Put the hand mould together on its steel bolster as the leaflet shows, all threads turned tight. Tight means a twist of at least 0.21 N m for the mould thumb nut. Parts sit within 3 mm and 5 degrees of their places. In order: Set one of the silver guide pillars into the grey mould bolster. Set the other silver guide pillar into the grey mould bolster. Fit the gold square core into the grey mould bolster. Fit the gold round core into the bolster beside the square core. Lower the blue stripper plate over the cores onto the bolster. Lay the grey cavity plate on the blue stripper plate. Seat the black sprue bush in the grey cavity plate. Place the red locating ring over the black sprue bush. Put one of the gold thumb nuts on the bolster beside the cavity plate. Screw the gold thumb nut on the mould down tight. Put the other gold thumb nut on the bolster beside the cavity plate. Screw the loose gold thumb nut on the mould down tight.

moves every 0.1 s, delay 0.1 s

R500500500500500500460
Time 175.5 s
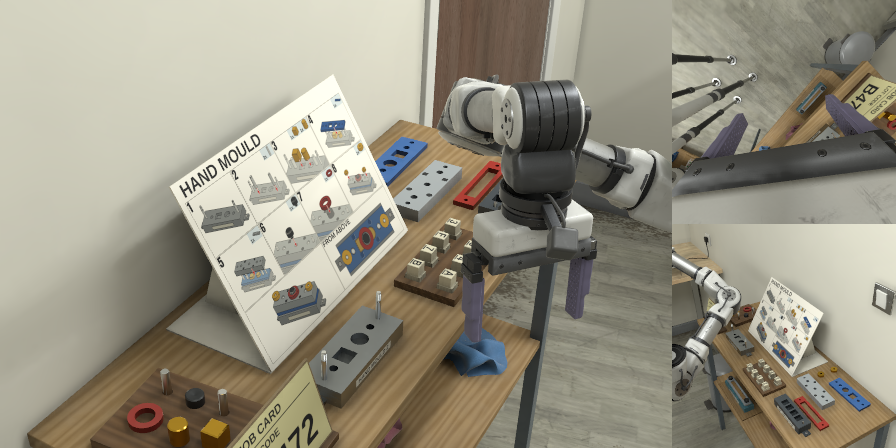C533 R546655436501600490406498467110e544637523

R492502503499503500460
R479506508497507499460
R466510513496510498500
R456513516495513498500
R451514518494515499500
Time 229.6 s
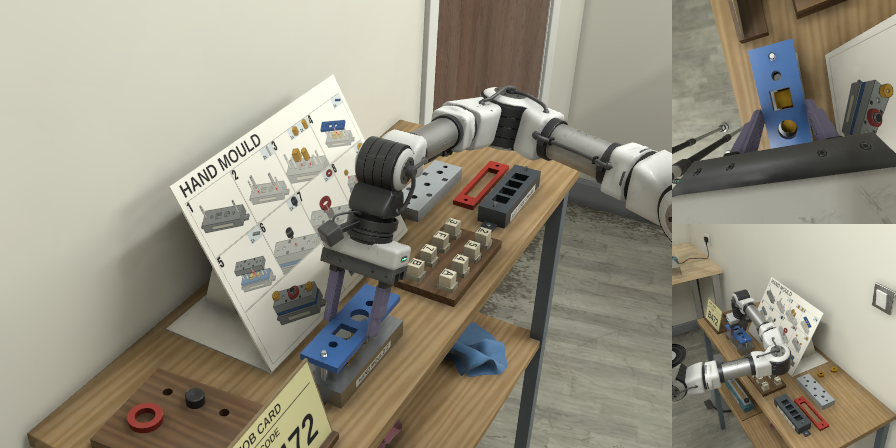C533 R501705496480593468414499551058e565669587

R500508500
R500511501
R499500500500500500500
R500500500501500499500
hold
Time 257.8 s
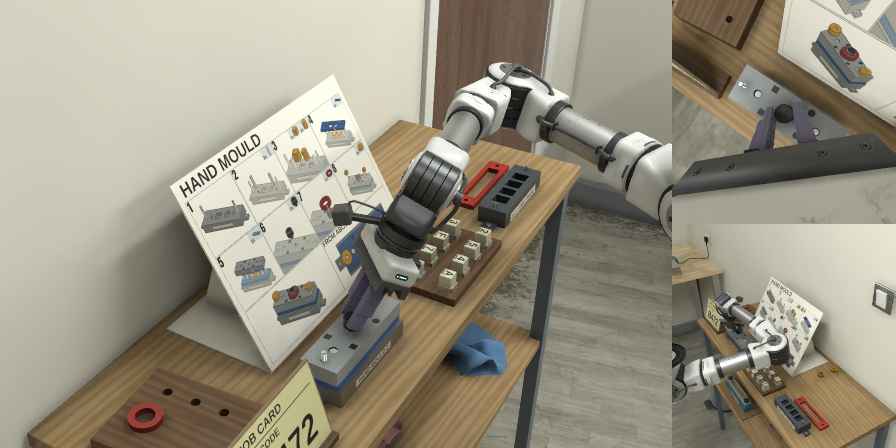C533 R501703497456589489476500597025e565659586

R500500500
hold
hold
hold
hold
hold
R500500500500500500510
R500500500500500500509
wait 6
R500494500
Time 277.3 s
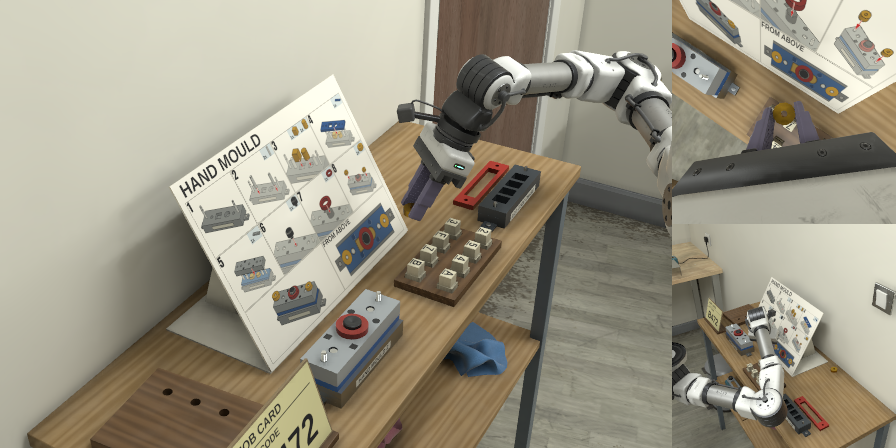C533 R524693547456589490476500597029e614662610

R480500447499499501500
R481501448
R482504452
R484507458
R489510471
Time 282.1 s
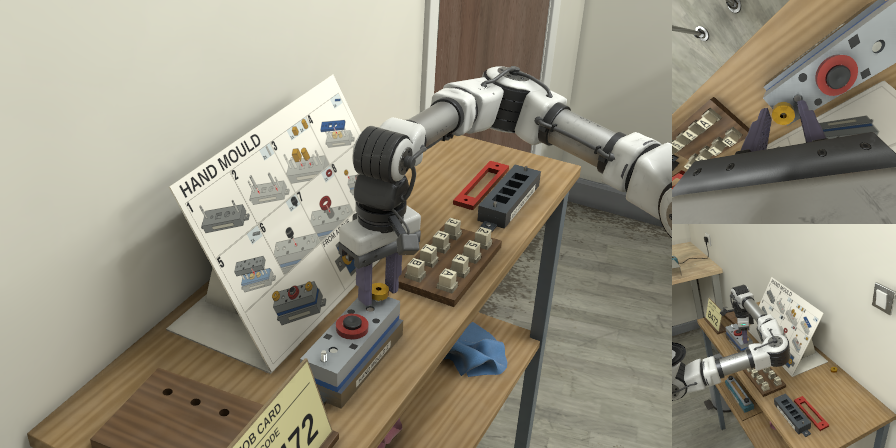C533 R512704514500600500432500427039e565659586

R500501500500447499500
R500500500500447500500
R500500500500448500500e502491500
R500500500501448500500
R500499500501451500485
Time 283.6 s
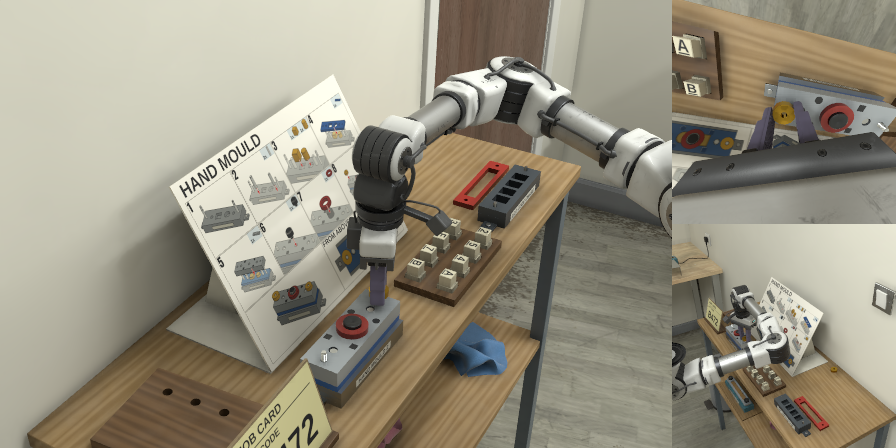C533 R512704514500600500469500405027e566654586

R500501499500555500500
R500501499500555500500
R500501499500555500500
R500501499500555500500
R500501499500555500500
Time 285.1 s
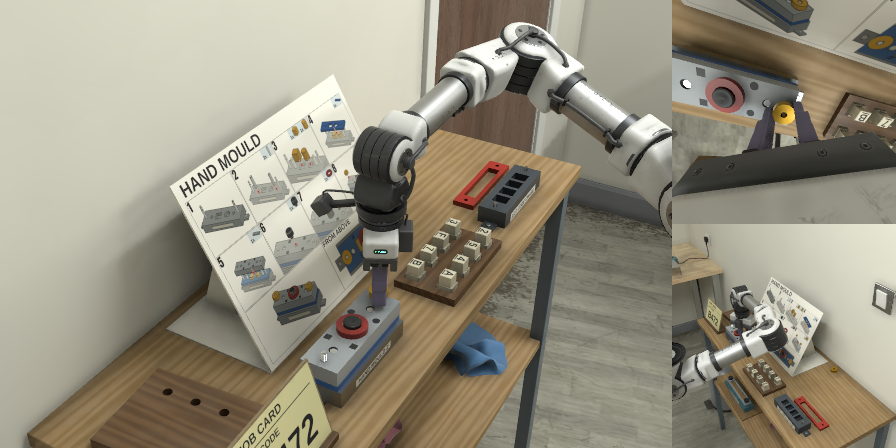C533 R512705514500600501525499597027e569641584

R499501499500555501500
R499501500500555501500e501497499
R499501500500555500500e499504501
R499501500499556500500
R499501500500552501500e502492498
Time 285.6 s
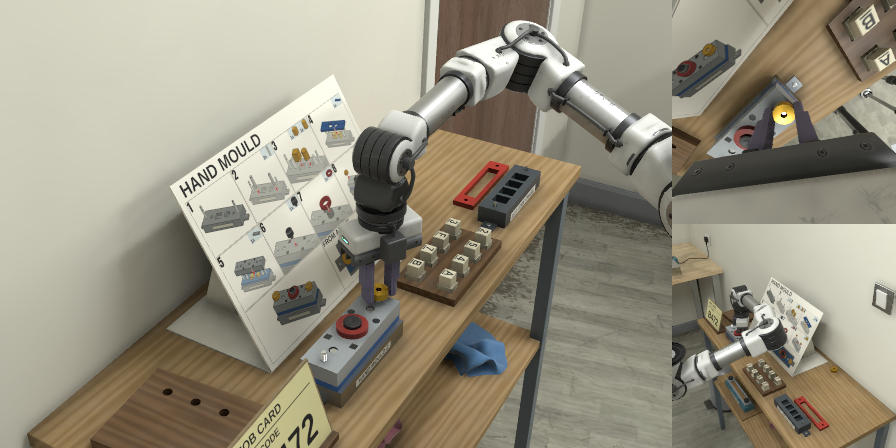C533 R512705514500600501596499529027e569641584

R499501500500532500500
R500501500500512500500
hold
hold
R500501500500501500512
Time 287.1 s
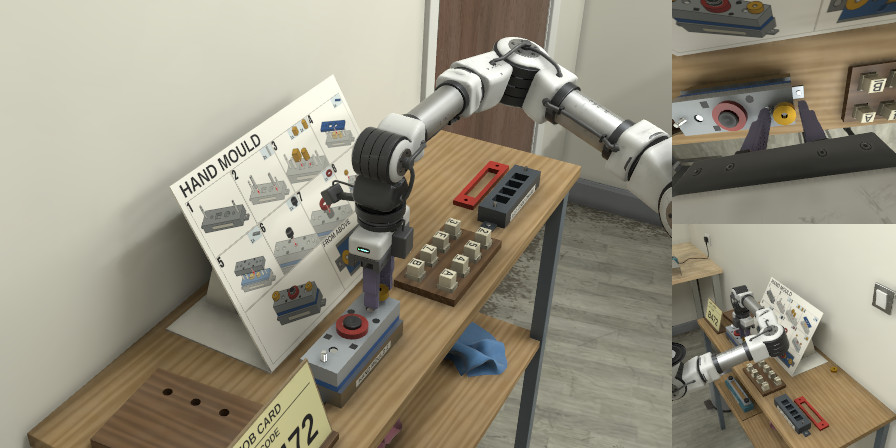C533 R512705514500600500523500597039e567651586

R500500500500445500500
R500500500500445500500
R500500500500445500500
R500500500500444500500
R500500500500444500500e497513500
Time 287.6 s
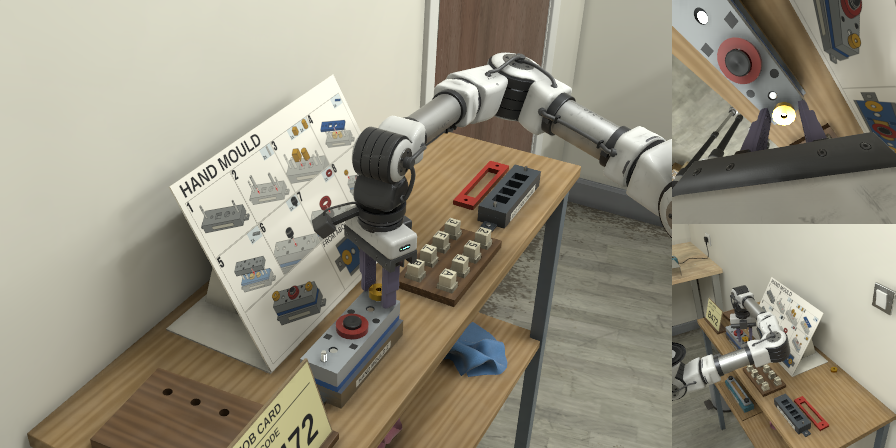C533 R512705514500600500429500570039e566656586

R500500500500445500500
R500500500500445500500
R500501501501445500500
R500500500500444500500
R500500500500444500500e502494501
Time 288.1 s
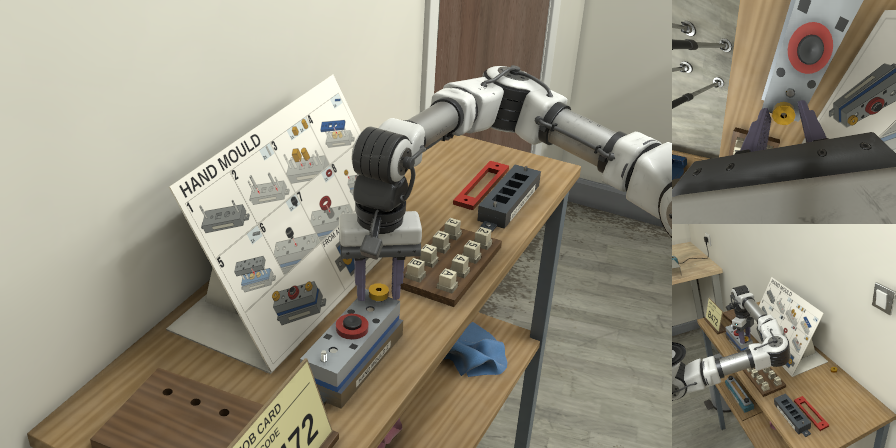C533 R512705514500600501403500475039e565661586

R500500500500445500500
R500500500500445500500
R500500500500444500500
R500500500500444500500
R500500500500445500500e501493500
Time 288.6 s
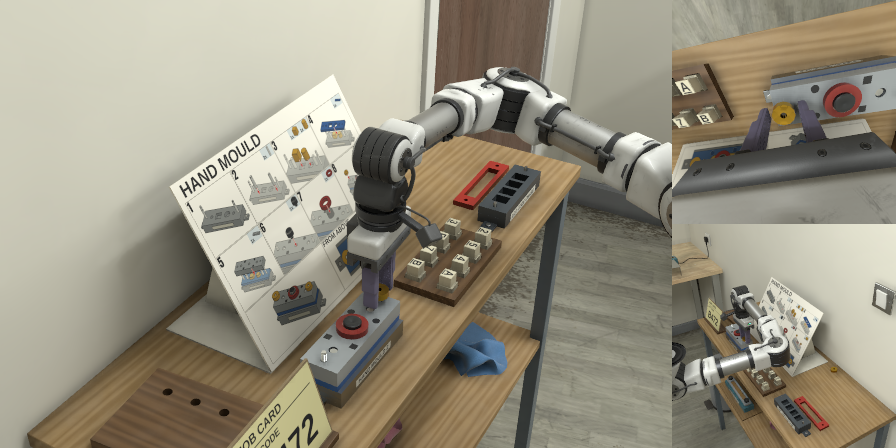C533 R512705514500600500472500404039e565662586

R500500500500445500500
R500500500500448500485
R500501500500466500500
R500500500500489500500
R500499500500519500500
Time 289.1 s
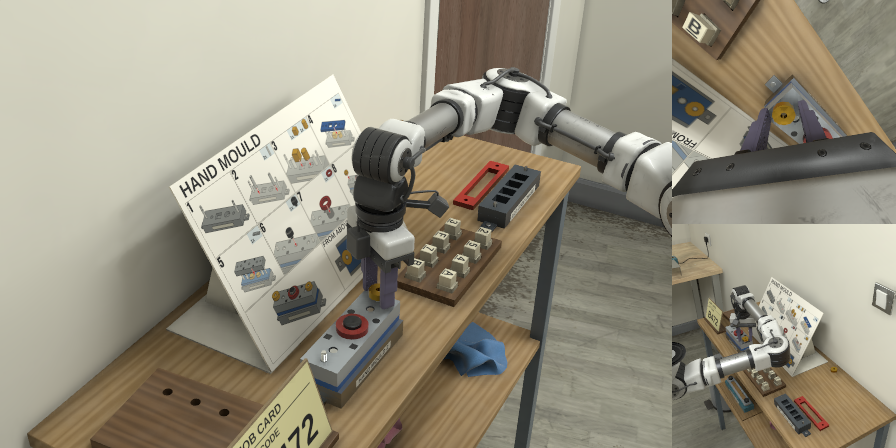C533 R512705514500600500550500414034e565661586

R500500500500543500500
R500500500500555500500
R500500500500557500493
R500500500500556500504
R500500500500556500500
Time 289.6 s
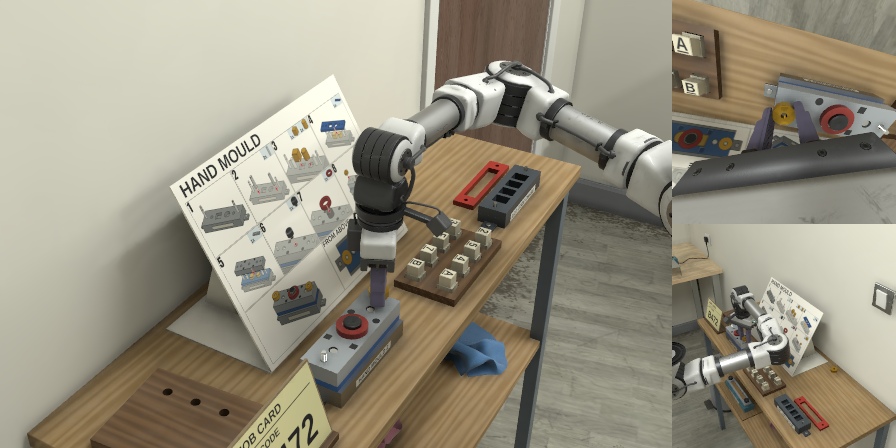C533 R512705514500600500470500405029e566656586

R500500499500556500500
R500500499500556500500e503484498
R500500499500556500500
R500500499500557500500
R500500499500556500500
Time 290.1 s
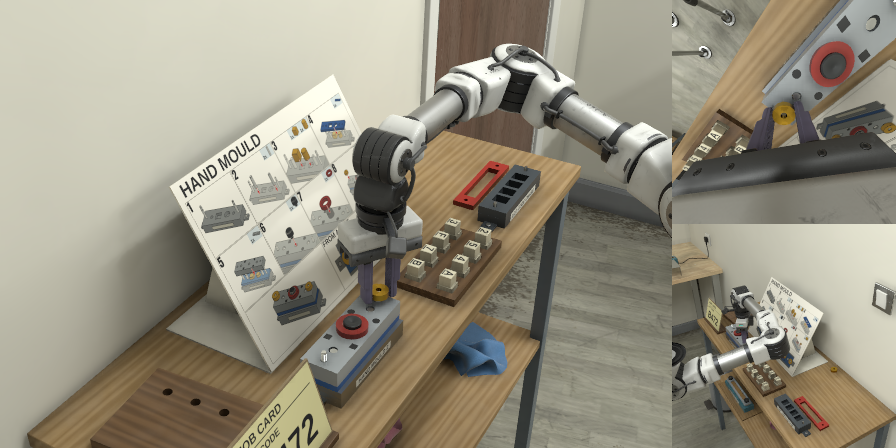C533 R512705514500600501402500478029e568649585

R500500499500556500500
R500500499500556500500
R499500499500556500500
R499500499500556501500
R499500499500557501500e500500500
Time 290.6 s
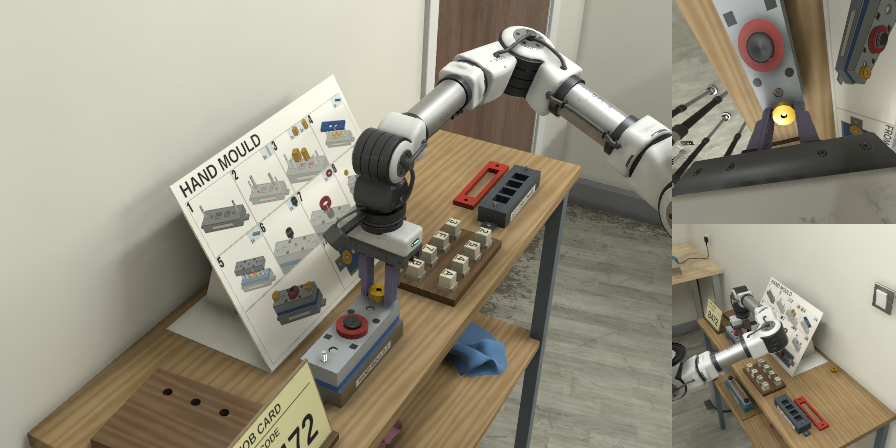C533 R512705514500600501432500573029e569641584

R499500499499557501500
R499500499499556500500e500499500
R499500499500556500500e499503501
R499500499500556500500e499501500
R499500499500556501500e501496499
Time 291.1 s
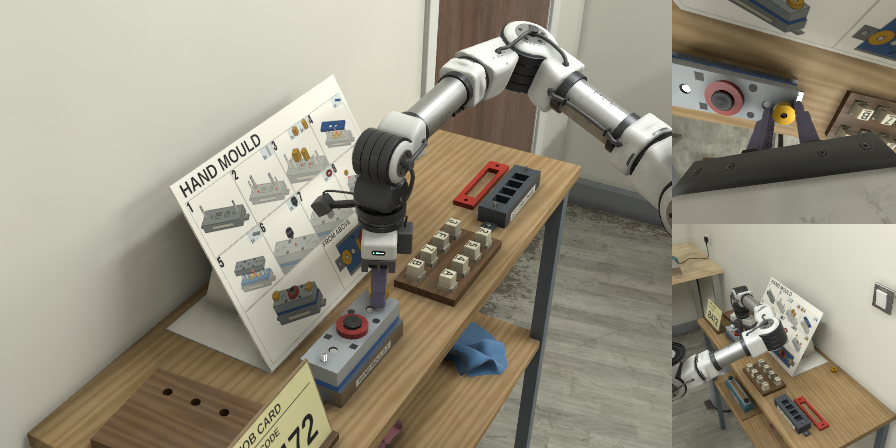C533 R512705514500600501529499596029e569641584

R499500499500556501500e500502501
R499500500500557500500
R499500500499557500500e500501500
R499500500500556501500e499504501
R499500500500552500500
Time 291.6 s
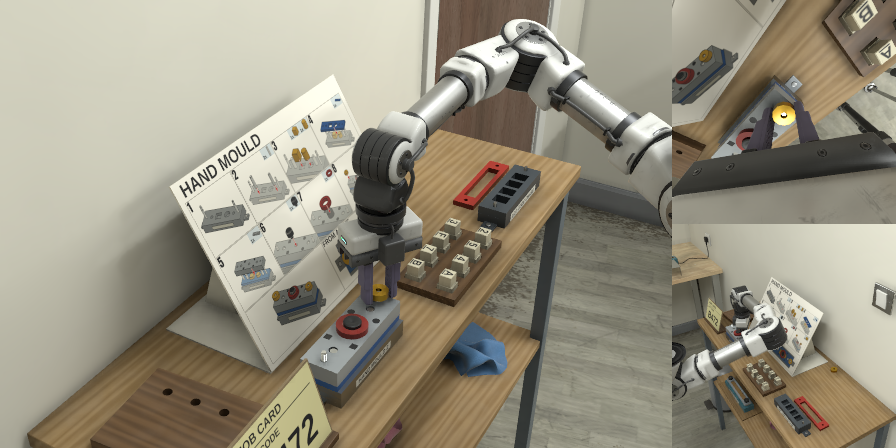C533 R512705514500600500597500523029e569642584

R500500499500533500500
R500499500500513501500
hold
hold
hold
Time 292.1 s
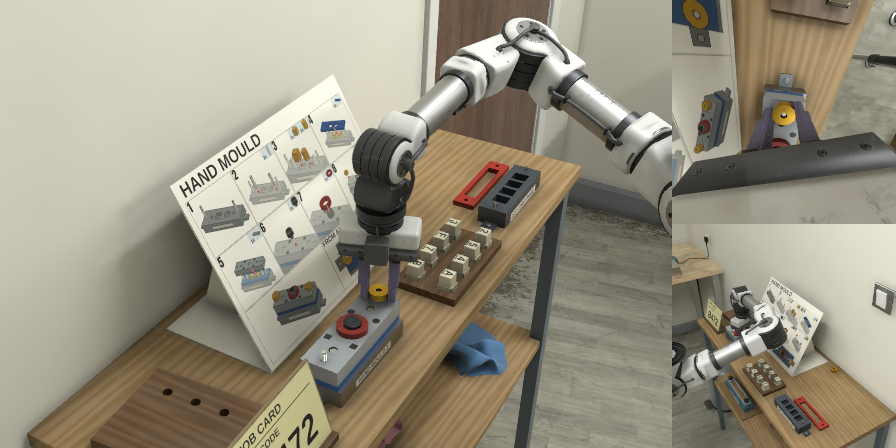C533 R512705514500600500598500483029e569640584

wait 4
R500498500500501500510
R500498500500499500500
R500498500500480500500
R500499500500460500500
R500499500500450500500e496516503
R500500500500448500500
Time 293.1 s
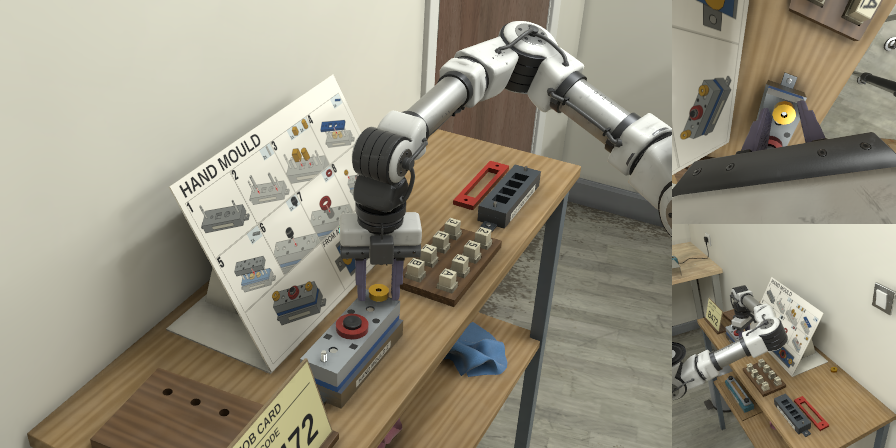C533 R512705514500600500598500521039e569644584

R500500500500448500500
R500500500500448500500
R500500500500448500500
R500501500500448500500
R500501500500447500500
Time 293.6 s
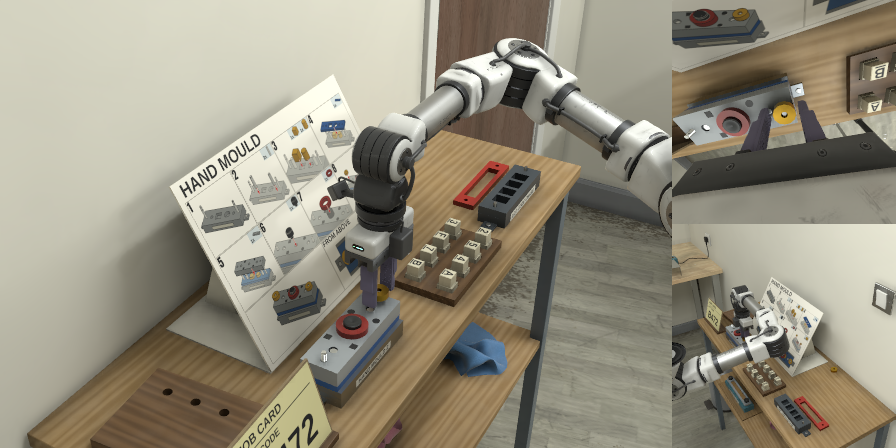C533 R512705514500600500539500592039e567650586

R500500500500447500500e497514501
R500500500500448501500
R500500500500448500500
R500500500501448500500
R500500500500448500500
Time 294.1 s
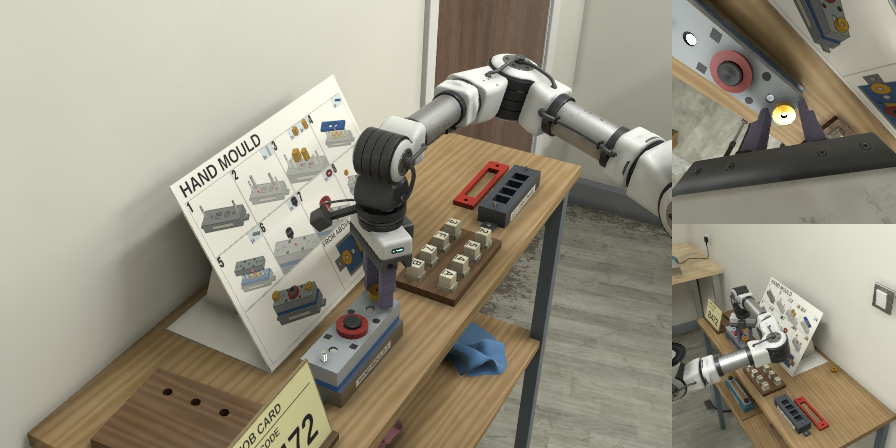C533 R512705514500600500445500584039e566656586

R500500500500448500500
R500500500500448500500
R500500500500448500500
R500500500500448500500
R500500500500448500500e501498501
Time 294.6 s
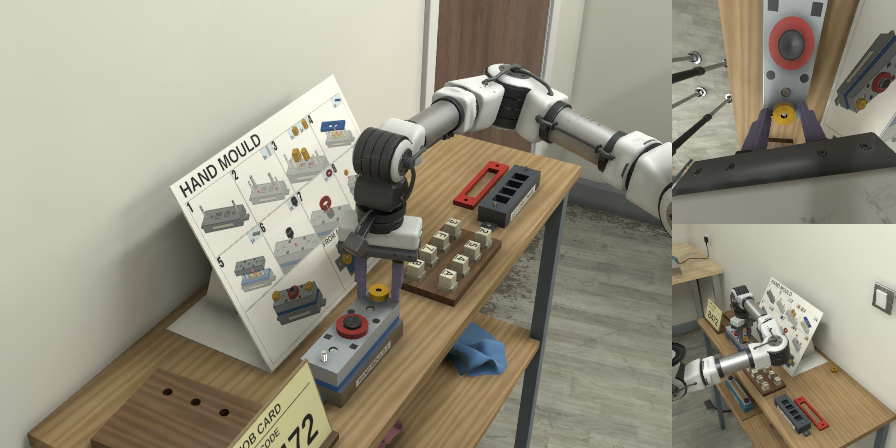C533 R512705514500600500400500502039e565660586

R500500500500448500500e501494500
R500500500500448500500
R500500500500448500500
R500500500500447500500
R500500500500447500500
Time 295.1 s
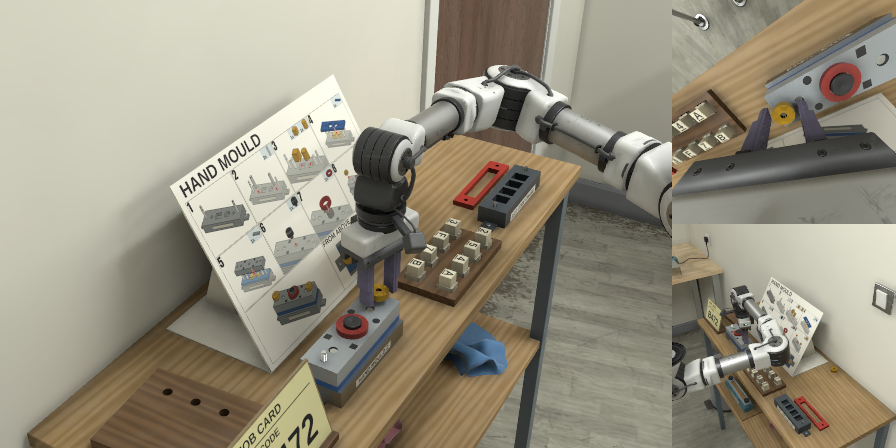C533 R512705514500600500442500419039e565661586

R500500500501448500500e502492501
R500500500501448500500
R500500500500448500500
R500501500500451500485
R500500501500468500500
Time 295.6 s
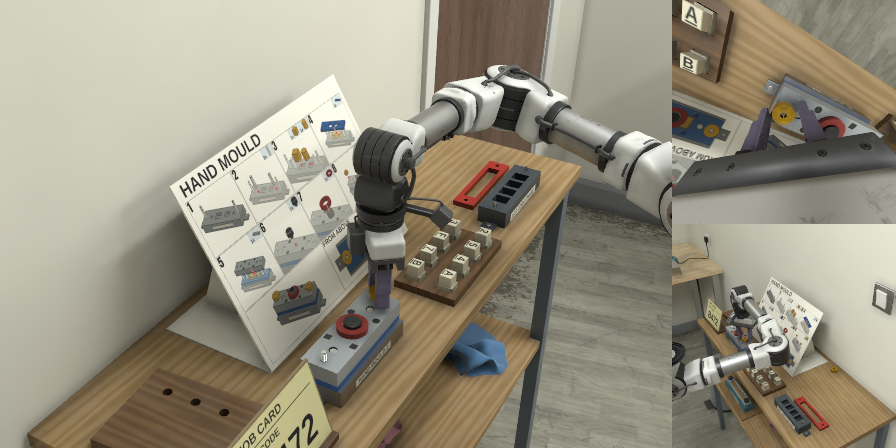C533 R512705514500600500534500406039e565661586

R500499500500490500500
R500500500500520500500
R500500500500543500500
R500501500500554500500
R500501500500556500500
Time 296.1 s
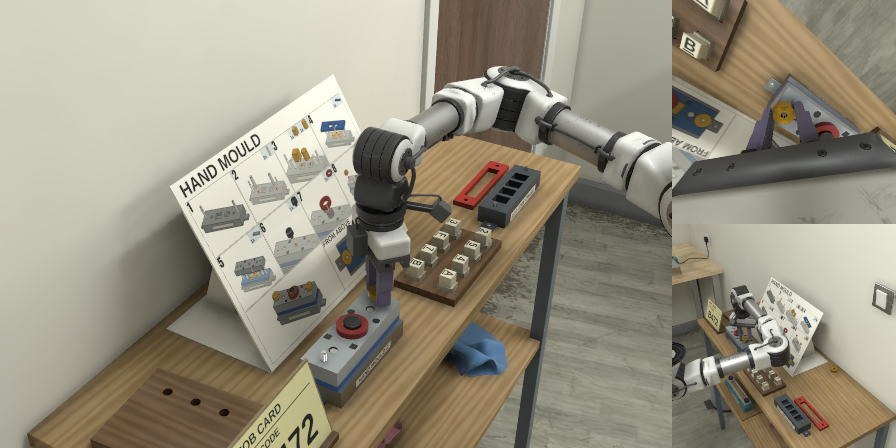C533 R512705514500600500512500401029e565659586

R500501500500556500492
R500500500500557500500
R500500500500557500500
R500500500500556500500
R500500499500556500500
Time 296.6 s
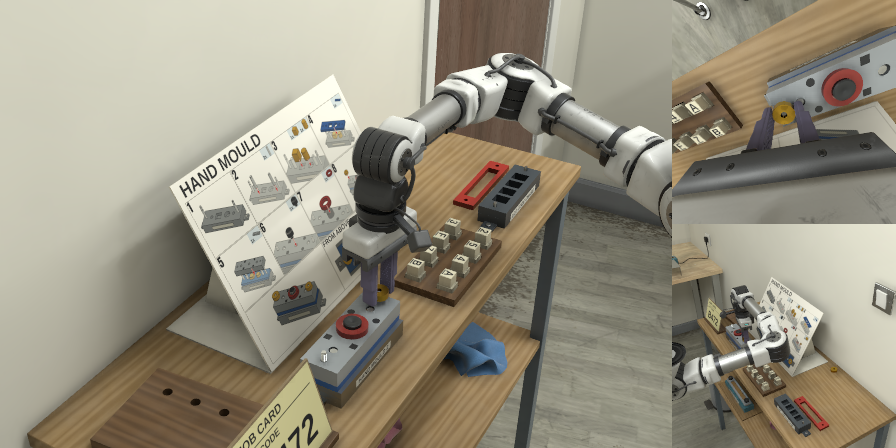C533 R512705514500600501420500440029e567653586

R500500499500556500500
R500500499500556501500
R500500499500556501500
R500500499499556500500
R500500499499557500500
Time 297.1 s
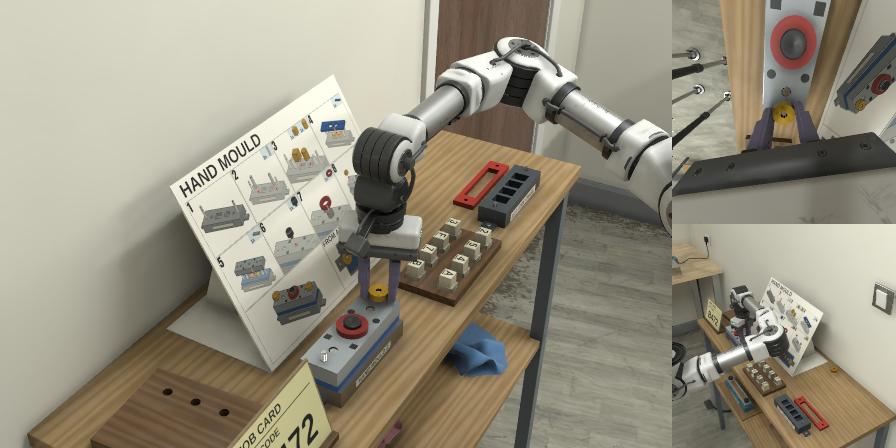C533 R512705514500600501408500539029e568646585

R500500499500557501500
R500500499500556500500
R500500499500556500500e500500500
R499500499500556500500
R499500499500556500500e500499500
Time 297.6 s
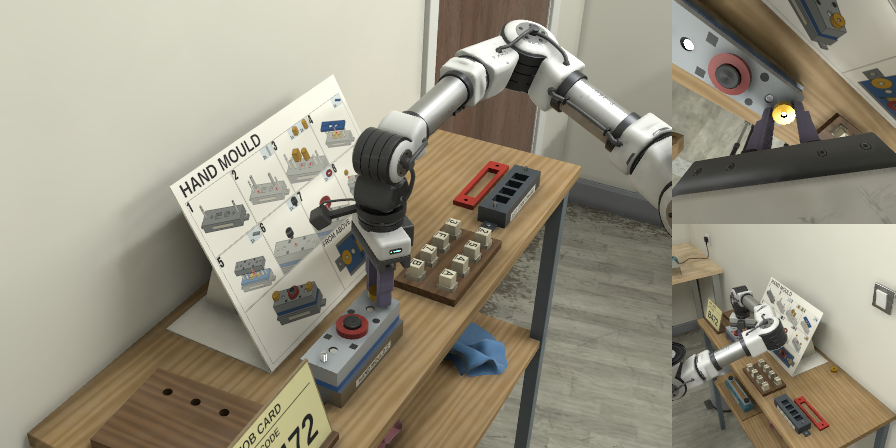C533 R512705514500600501488499599029e569641584

R499500499500556501500e499505501
R499500500500556501500
R500500500500557500500e501495499
R500500500499557500500e499504501
R500500499499556500500
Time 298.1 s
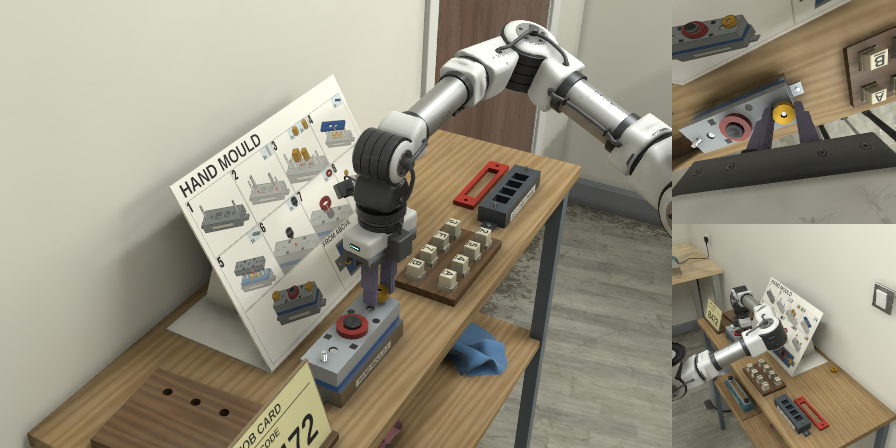C533 R512705514500600501580499560029e569642584

R500500499500556500500
R500500499500553501500
R500500500500533501500
R500500500500512500500
hold
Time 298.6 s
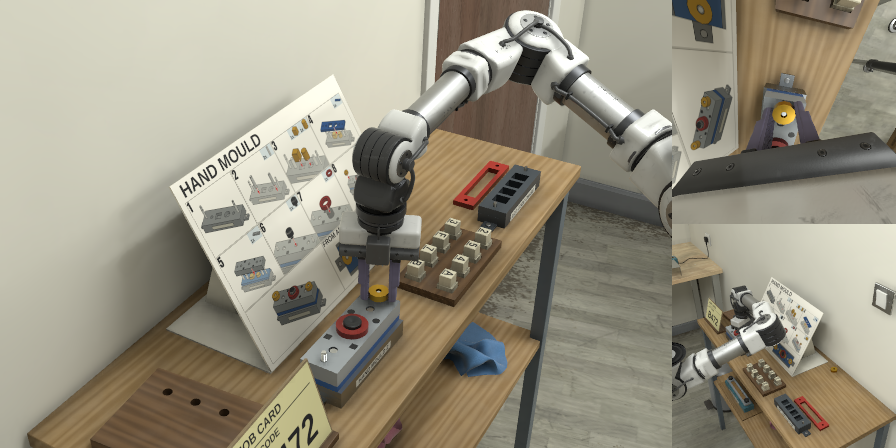C533 R512705514500600501599500484029e570636582

hold
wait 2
R500501499
Re498505501
hold
hold
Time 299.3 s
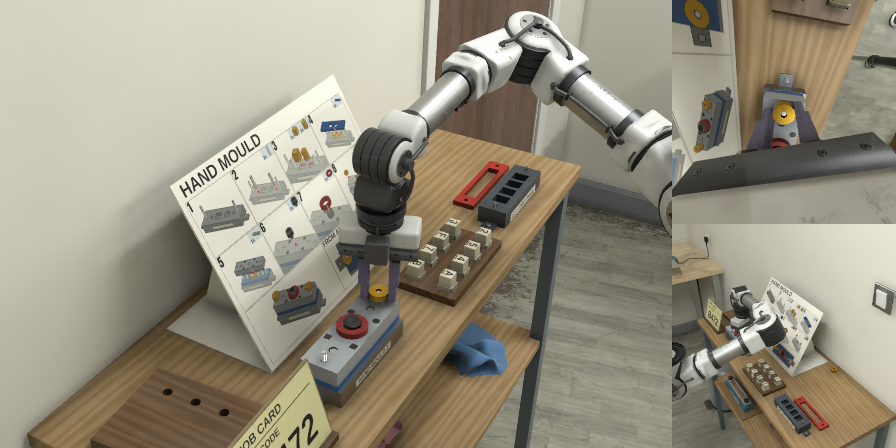C533 R512705514500600501599500483029e570637583

R500501499500501500510
R500501499500499500500
R500501499500479500500
R500501500500457500500
R500501501500446500500
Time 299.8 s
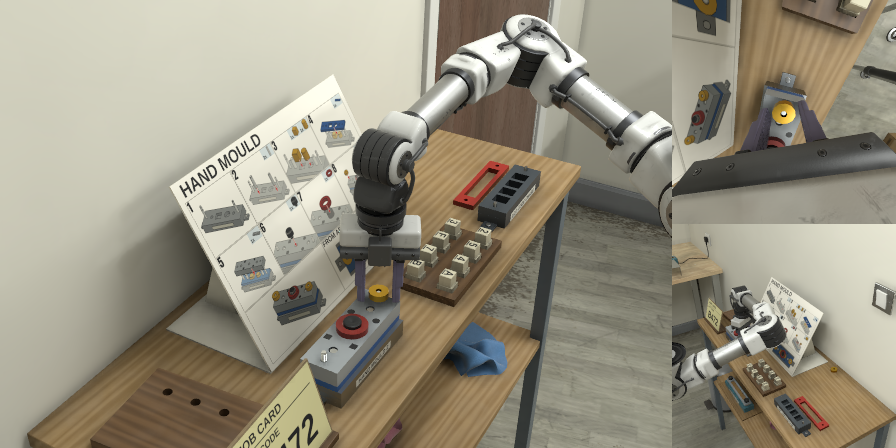C533 R512705514500600500599500514039e569640583

R500500501500444500500
R500500500500444500500
R500500500500444500500
R500500500500444500500
R500500500500444500500e496516502
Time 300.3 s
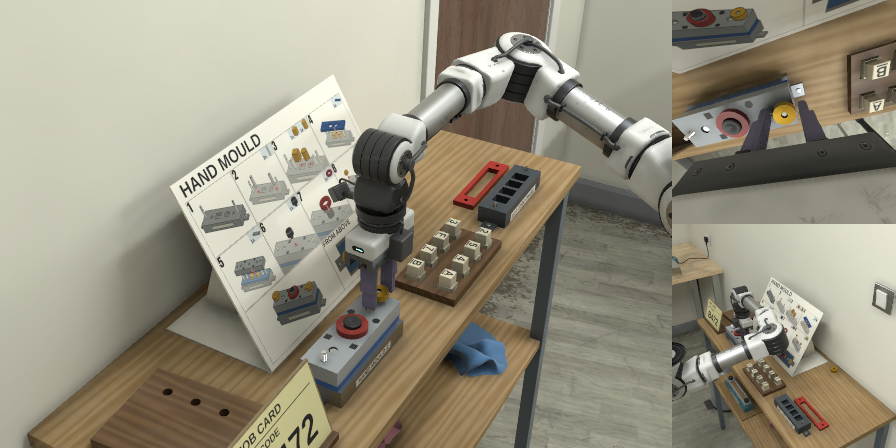C533 R512705514500600500538500592039e568647585

R499500500500444500500
R500501500500444500500
R500500500500444501500
R500500500500444500500
R500500500501444500500
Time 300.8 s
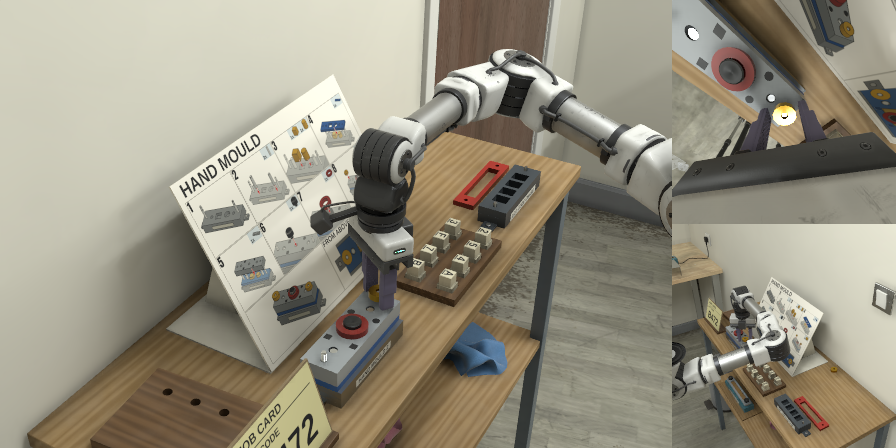C533 R512705514500600500440500580039e566654586

R500500500500444500500
R500500500500444500500e498513501
R500500501500444500500
R500500500500444500500
R500500500500444500500
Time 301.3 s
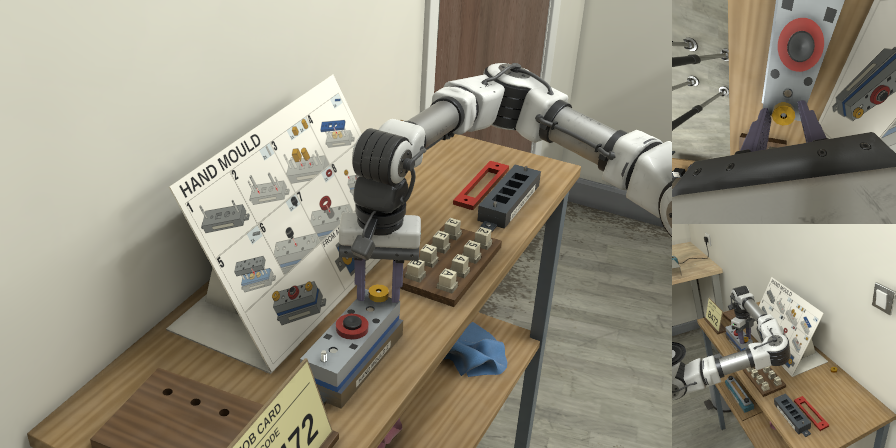C533 R512705514500600500401500488039e565660586

R500500500500444500500
R500500500500444500500e501495500
R500500500501444500500
R500500500501444500500
R500500500500444500500
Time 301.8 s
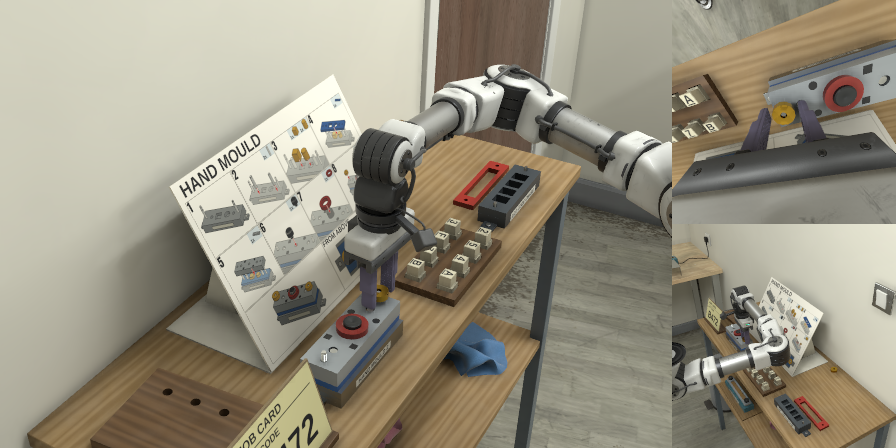C533 R512705514500600501460501408039e565660586

R500501500500444500500
R500500500500444500500
R500500500500447500485
R500500500500465500500
R500500500500489500500
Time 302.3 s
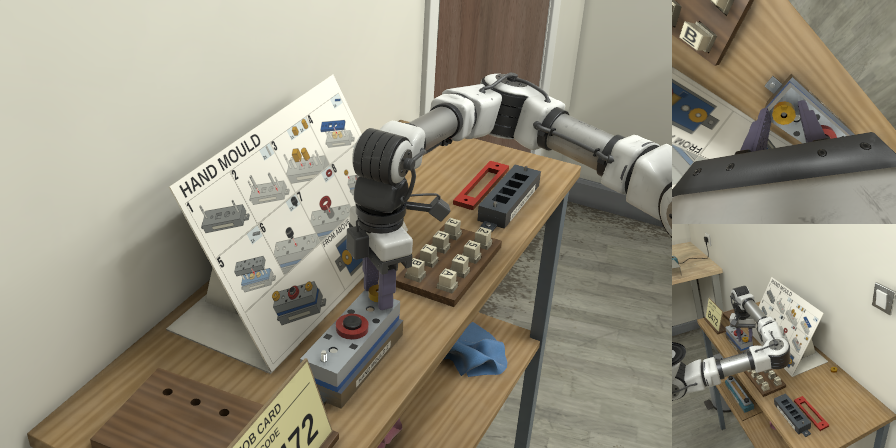C533 R512705514500600500548500412039e565664586

R500500500500519500500e502486500
R500500500500543500500e504476500
R500500500500554500500
R500500500500557500493
R500500500500557500500
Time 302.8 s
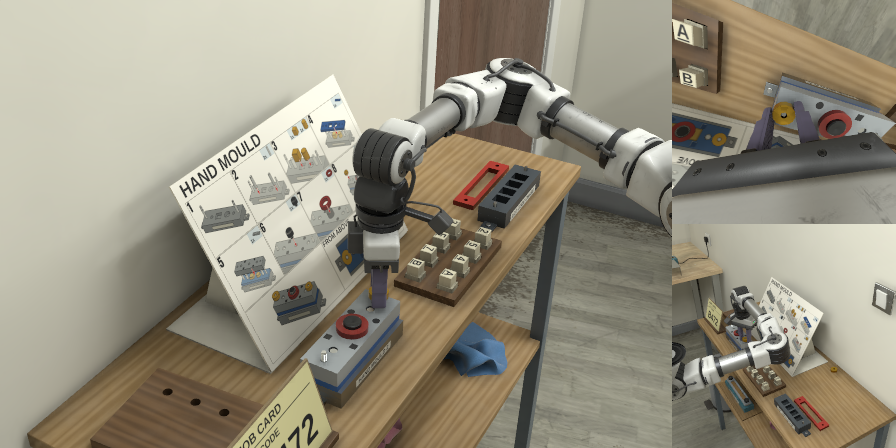C533 R512705514500600500479500402029e566656586

R500500499500556500500
R500500499500556500500
R500500499500556500500
R500500499499556500500
R500500499499556500500e502494500
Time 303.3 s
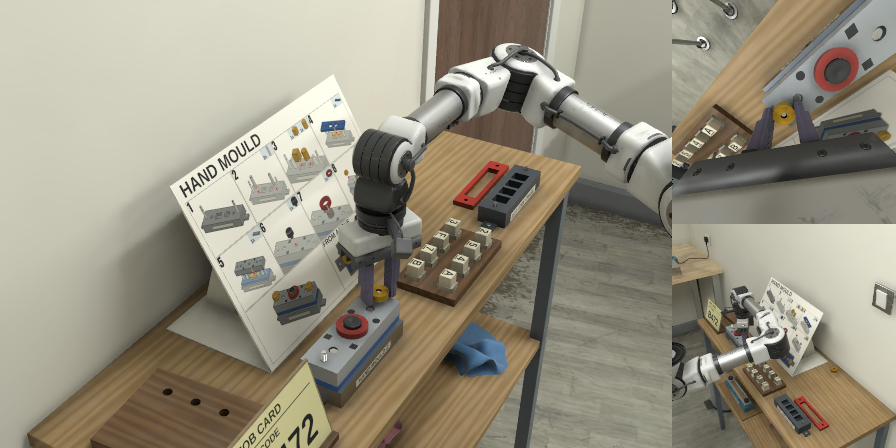C533 R512705514500600501405500469029e567649585

R500500499500557500500
R500500499500557500500
R500500499500556500500
R500500499500556501500
R499500499500556501504
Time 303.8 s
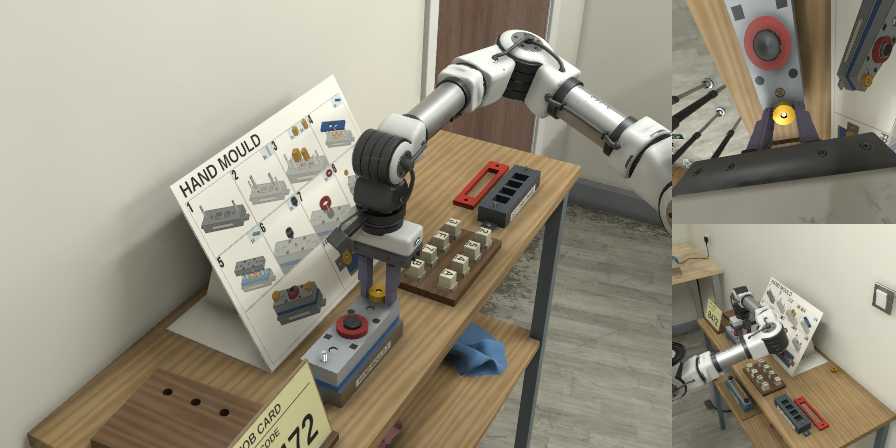C533 R512706514500600501426500567029e569643584

R499500499500556500500e502490497
R499500499500556500500e501494498
R499500499500556500500e499506502
R499500499500556501500e499505502
R499500499500557501500e500499500
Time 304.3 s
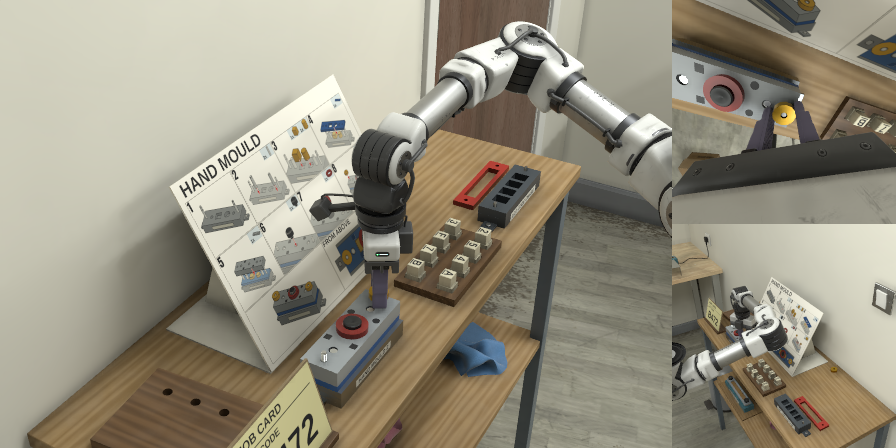C533 R512706514500600501520499598029e569642584

R499500499500557501500e499504501
R499500499500556500500
R499500499499556500500e501496499
R499500499500556500500e500501501
R499500500500556500500
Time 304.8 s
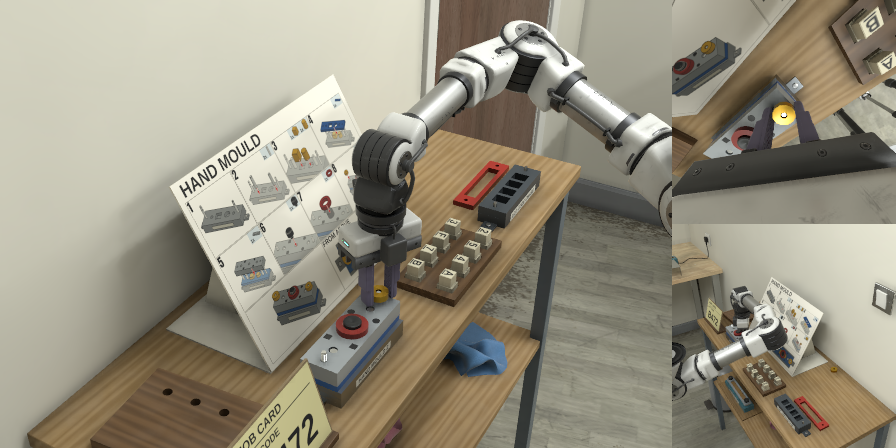C533 R512706514500600501595499532029e569641584

R500500499500553501500e502492498
R500500499500533501500
R500500499500512500500
hold
hold
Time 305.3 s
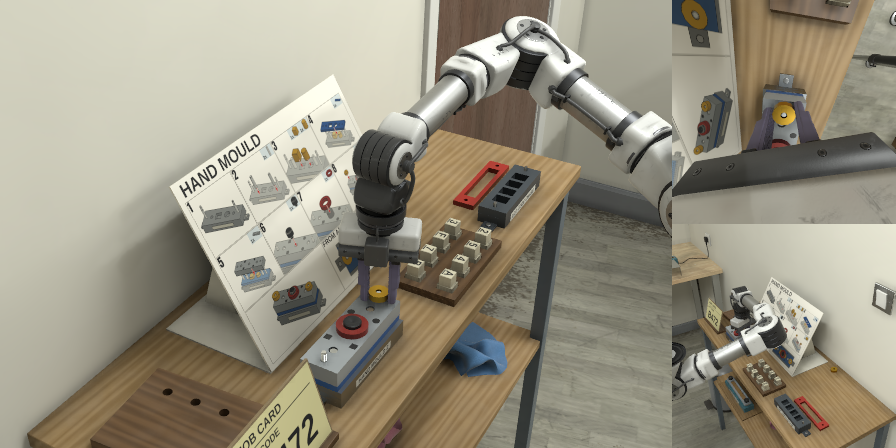C533 R512706514500600501598500482029e569639583

R500500500499501500510
R500500500499499500500
R500500500500480500500
R500500500500459500500
R500500500500449500500
